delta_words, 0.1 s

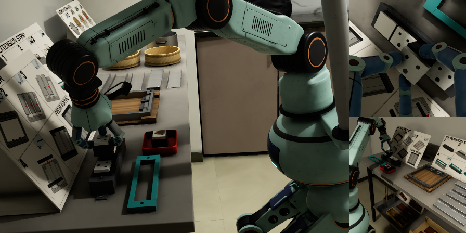R -205 413 919, 2 86 51, 3 51 -86, 33, tips 0 -18 143, 26 10 146, -26 10 146. Base. Camera 510, -3 38 93, 100 9 0

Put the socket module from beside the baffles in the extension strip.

R down 4 tipaway 0 close 15t500501499i483498494m518498494 B500500500
